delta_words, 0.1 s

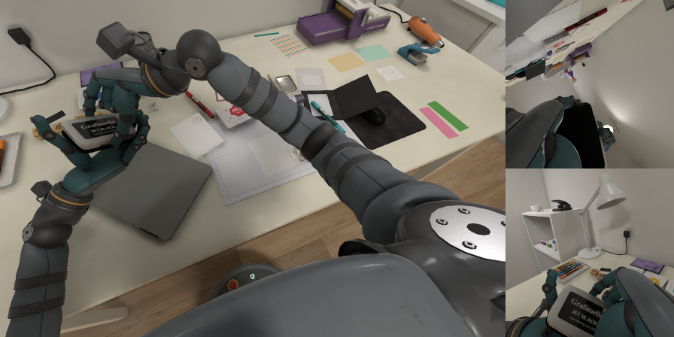R -264 283 250, -55 70 -46, -75 -16 64, 39, tips 16 10 124, 15 83 125, 7 45 63, -10 43 56, -22 41 51. L -272 265 260, 17 -85 50, -62 -49 -61, 96, tips 15 21 117, 21 -117 116, 4 -117 117, -12 -120 113, -28 -112 97. Camera 497, 0 87 50, 100 0 0

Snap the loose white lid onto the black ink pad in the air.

R left 2 down 6 near 2 tipaway 0 close 16t501540490i503461489m500500501r500499500l500500501 L up 1 away 1 tipaway 0t501498501i499502501m500501501r500501501l500501501
